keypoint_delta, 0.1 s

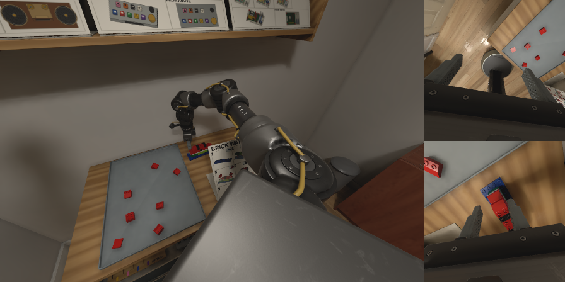R -136 583 632, 0 100 0, -14 0 99, 46. L -544 208 76, 0 100 0, 58 0 81, 110. Base. Head -54 41. Camera 692, 0 66 75, 100 0 0

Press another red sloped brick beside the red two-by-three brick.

R478499489479501500520501500 L500500500 E501500
